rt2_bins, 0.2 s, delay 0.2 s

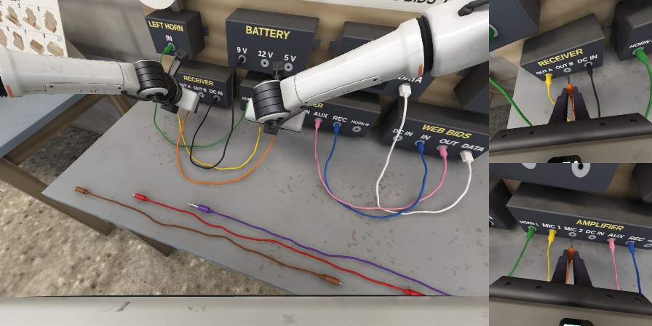R 596 -102 59, 61 -22 -76, -33 -94 0, 13. L 689 173 57, 66 -7 -75, -32 -92 -20, 13. Base. Head 0 54. Camera 144 0 478, 59 0 -81, 0 -100 0

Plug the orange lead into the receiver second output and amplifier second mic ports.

0 133 127 128 128 128 128 254 134 127 129 128 128 128 255 128 128 128 128 128
